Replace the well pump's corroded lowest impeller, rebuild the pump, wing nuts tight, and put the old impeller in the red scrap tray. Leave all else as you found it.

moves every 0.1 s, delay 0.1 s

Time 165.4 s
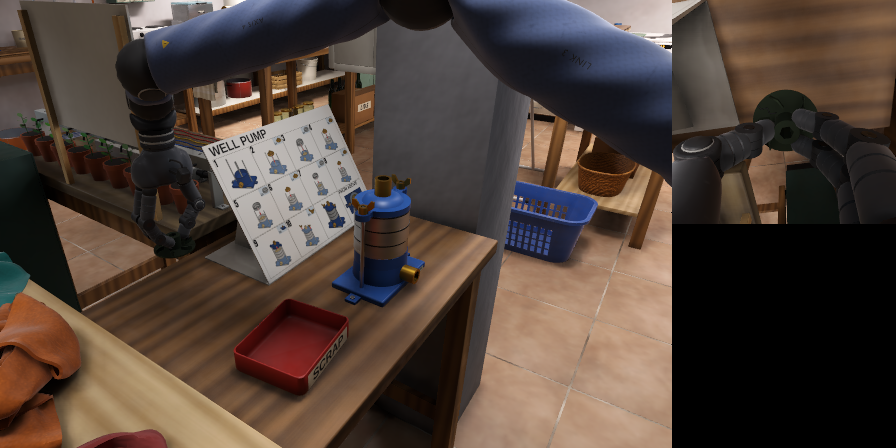C527 R420606461499600500427499431016t500480676i515517677m485519678e530495423

R502454499
R502454499
R501455499
R501458499
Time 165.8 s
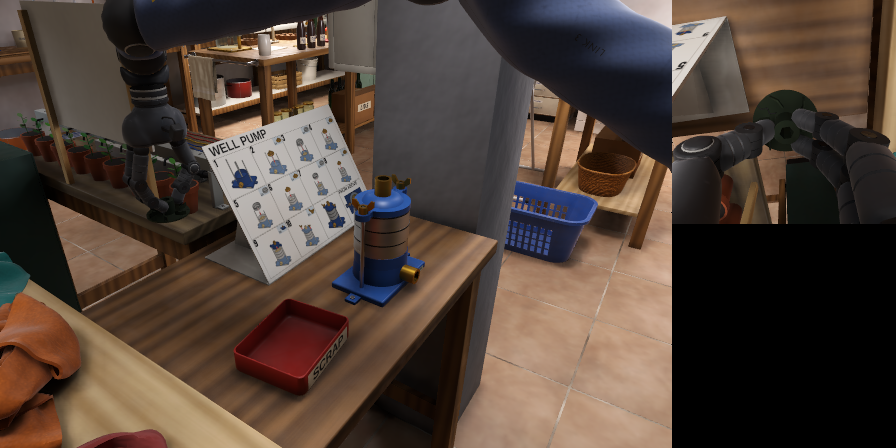C527 R420584461499600500427499431016t500480676i515517677m485519678e531485414

R504467497
R509478493
R520489485
R530497476
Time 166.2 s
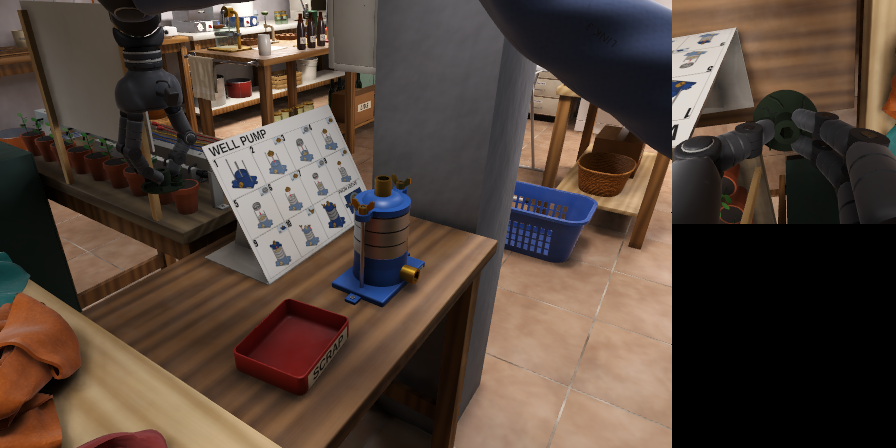C527 R421573460500600500427500431016t500480676i515517677m485519678e532481412

R537504470
R539510467e532484523
R538514466
R537515467
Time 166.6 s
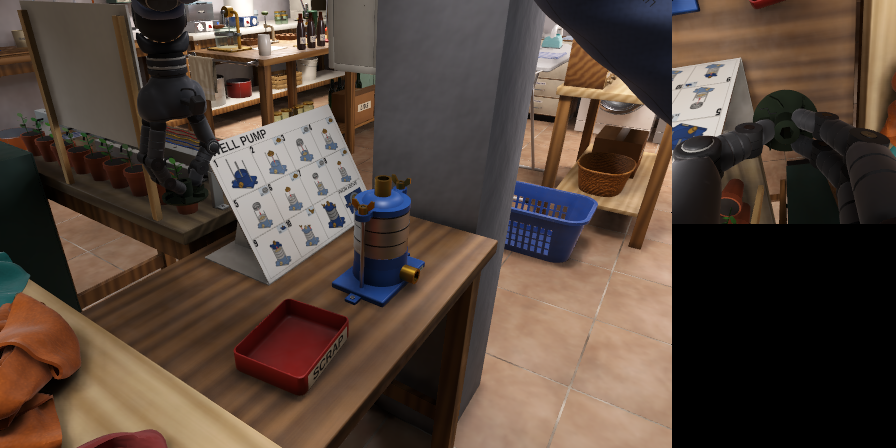C527 R437577446499600501427500431016t500480676i515517677m485519678e553469424

R537516468499500499500
R537517469
R537519469
R536519468
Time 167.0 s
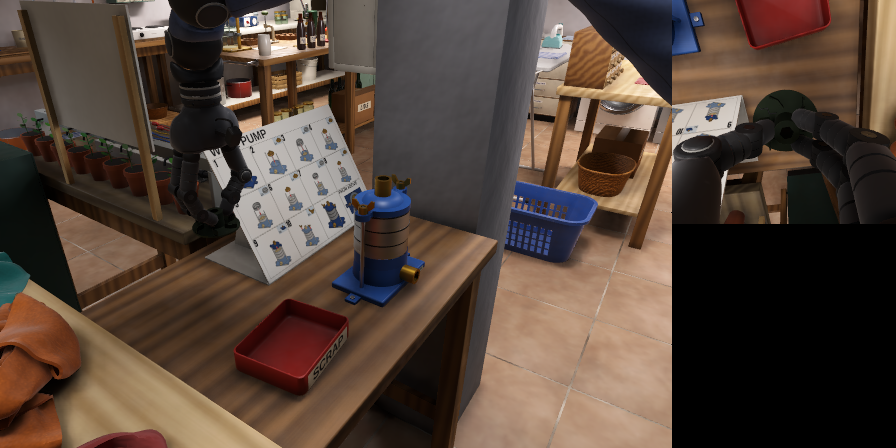C527 R453585432499600501427500431016t500480676i515517677m485519678e566468435

R535521469
R535522470
R535524470e509510516
R533524471e507511514
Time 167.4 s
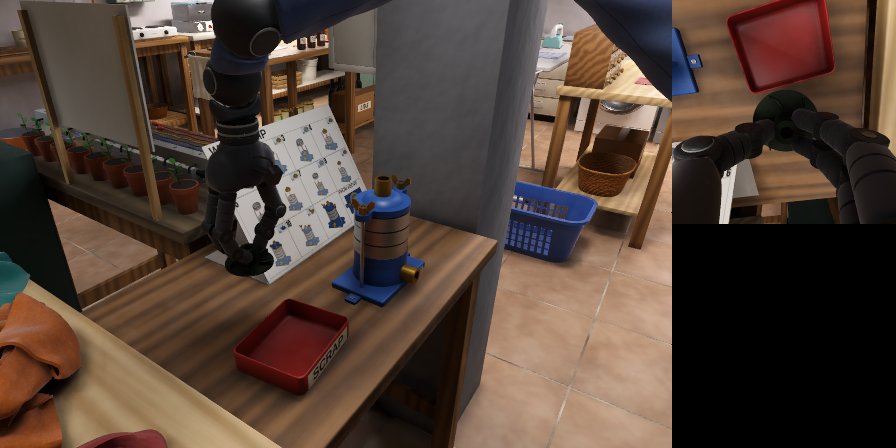C527 R468596419499600501427500431016t500480676i515517677m485519678e573472444

R532526472e504513514
R529525475
R523520481
R514512488
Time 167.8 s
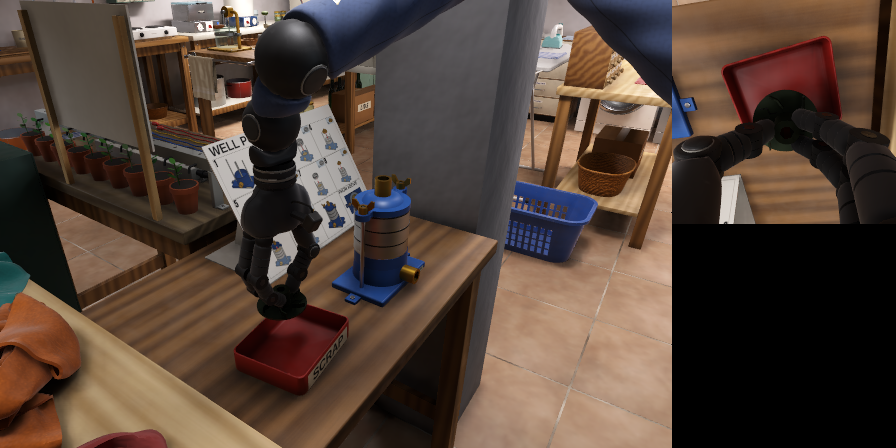C527 R481608408500600501427500431016t500480676i515517677m485519678e575476449

R507504494
hold
hold
hold
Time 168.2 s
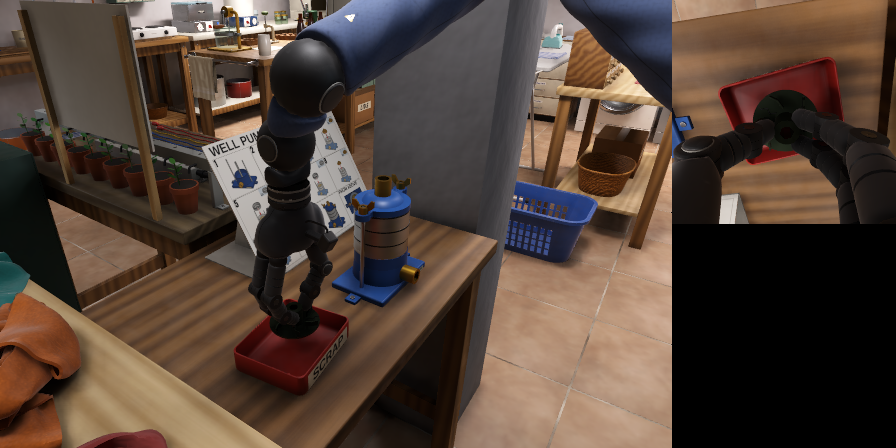C527 R484610405500600500427500431016t500480676i515517677m485519678e575477449

R499504500
R498512501
R499520501
R500524500
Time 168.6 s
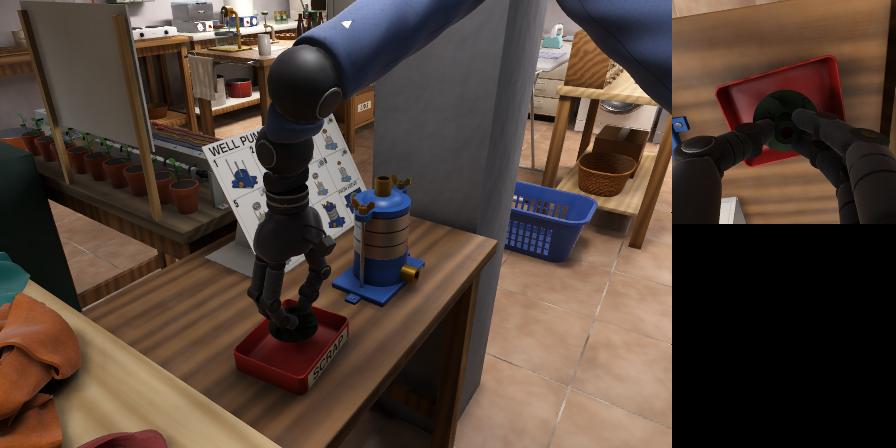C527 R483615406500600500427500431016t500480676i515517677m485519678e572480450

R501523500
R501516499
R501510499
R501506499
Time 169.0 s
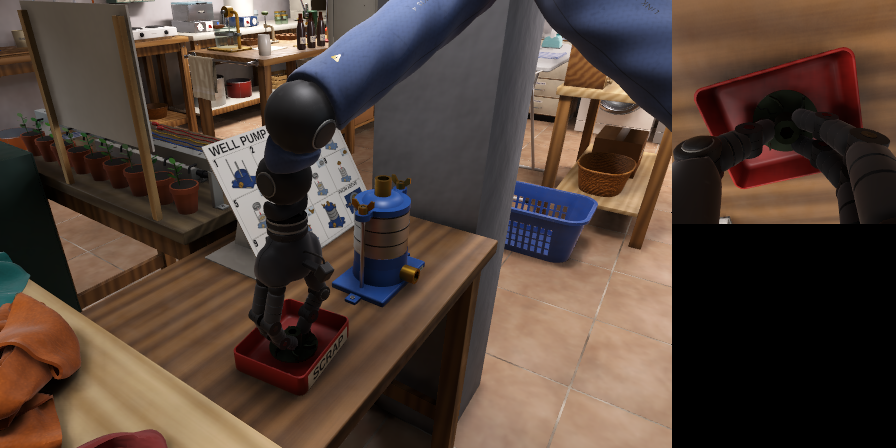C527 R483625406500600500427500431016t500480676i515517678m485519678e568484451

hold
hold
hold
hold
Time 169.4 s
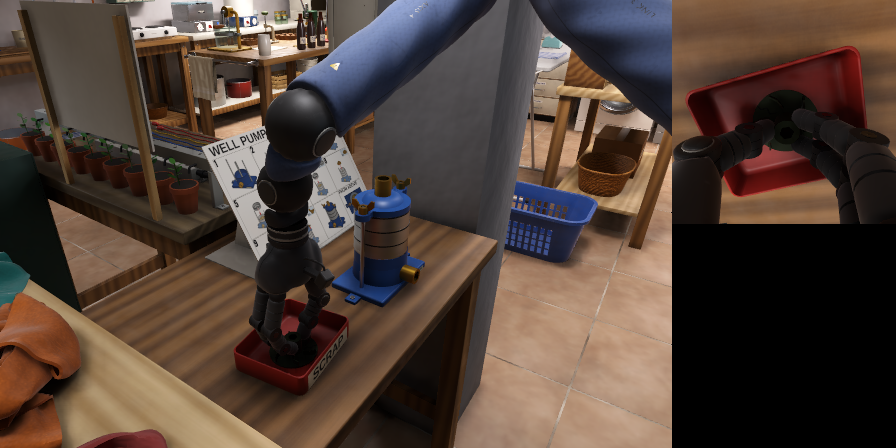C527 R483626406500600500427500431015t500480676i515517677m485519678e568485451

hold
Rt500510496i500493497m500490496
Rt500501500i500499500m500499500
Rt500499500i500501500m500501500
R502496500t500498500i500503500m500503500
R502492500t500497500i500504500m500504500
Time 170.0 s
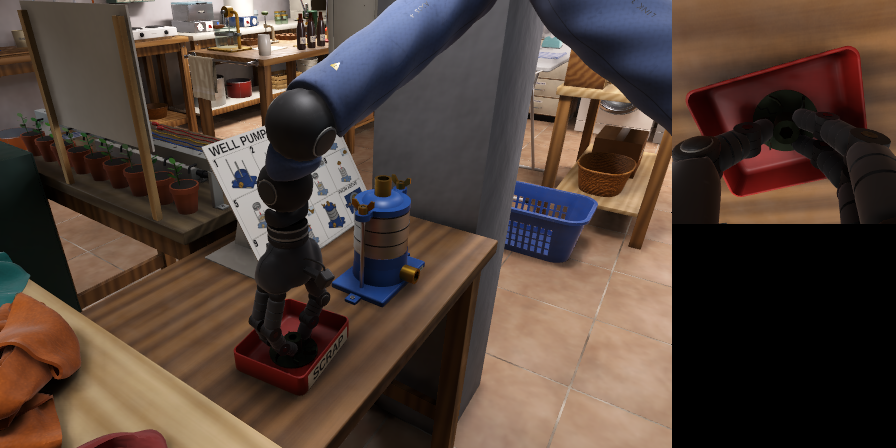C527 R483626406500600500427500431019t500478677i515519678m485521679e568485451

R501486499t500492500i500509500m500508500
R501473499t500489500i500512500m500511499
R501460499e512482493
R501452499m500505500
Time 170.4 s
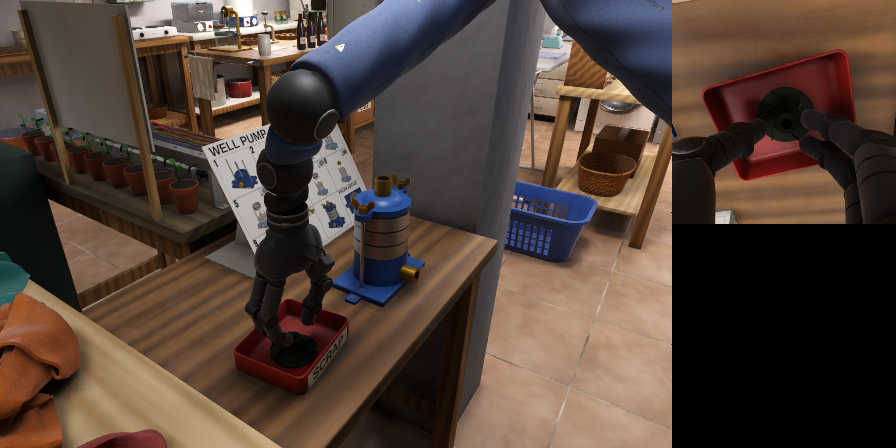C527 R483617406500600500427500431038t500469677i515529678m485530678e571482451

R501450499m500501500
R501451499
R501454500
R501464500
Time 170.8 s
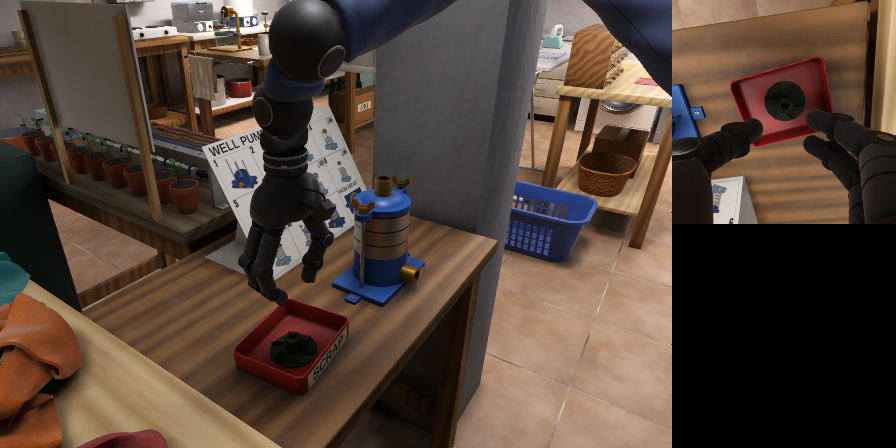C527 R483594406499600500427499431044t500466677i515532678m485533678e581470447

R501478499
R501489499
hold
hold
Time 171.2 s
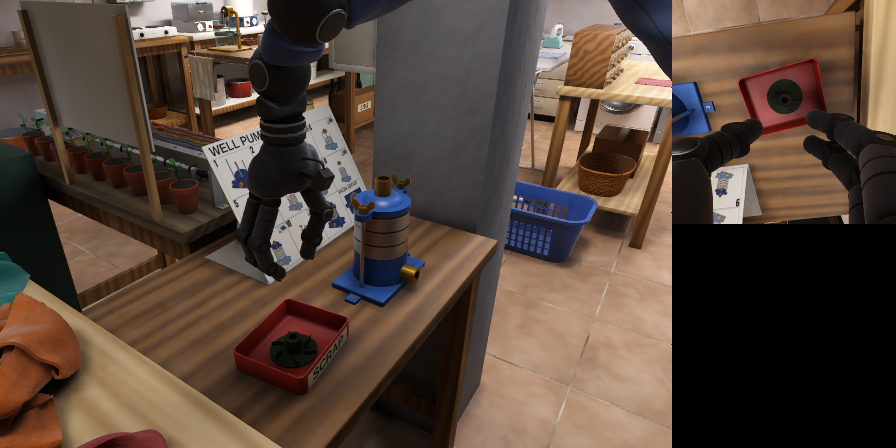C527 R483588406500600500427500431044t500466677i515532678m485533678e582467445

hold
R501498499
hold
hold
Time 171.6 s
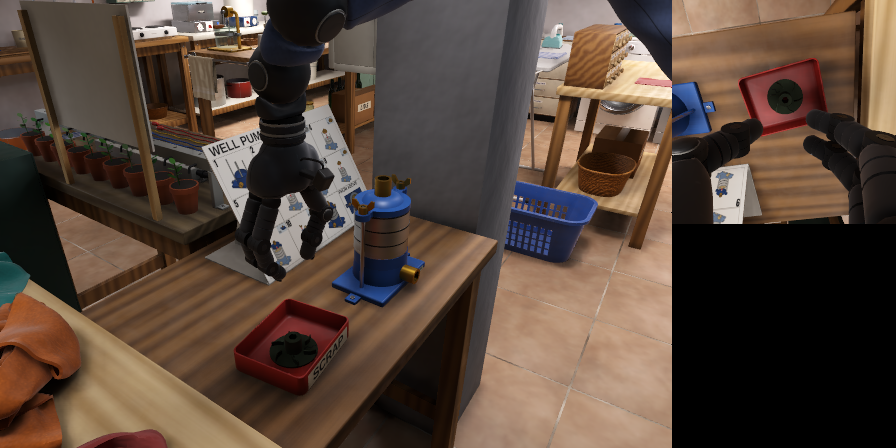C527 R483588406500600500427500431044t500466677i515532678m485533678e582467445

hold
hold
hold
hold
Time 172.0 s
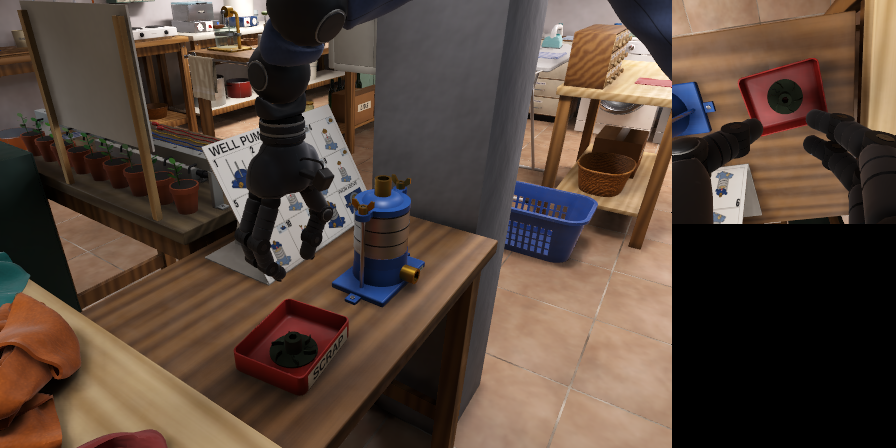C527 R483588406500600500427500431044t500466677i515532678m485533678e582467445

done
